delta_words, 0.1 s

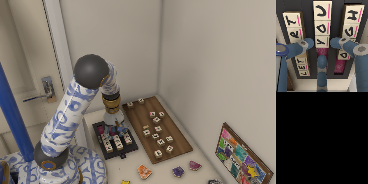R -114 892 829, 1 100 0, -99 1 14, 33, tips 0 -25 147, 22 13 147, -20 12 145. Camera 934, -1 62 79, 100 1 0

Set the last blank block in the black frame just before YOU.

R right 17 up 13 away 8 tipaway 0 open 4t500499500i501501500m497502501
